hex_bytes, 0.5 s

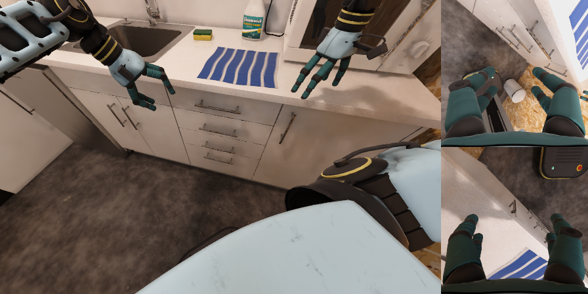R 280 239 401, 0 100 0, -87 0 -49, 112, tips 19 -66 131, 19 66 131, -19 66 131, -19 -66 131. L -183 267 390, 46 87 16, 80 -49 35, 58, tips 19 36 131, 19 -38 132, -19 -38 132, -19 38 131. Camera 584, 0 81 59, 100 0 0

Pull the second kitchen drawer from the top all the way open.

8008008008008008000008008008008008008008008008008008008008B0735BBF3848D36DBB9A80079080280088F7F580088F7F58007717F5
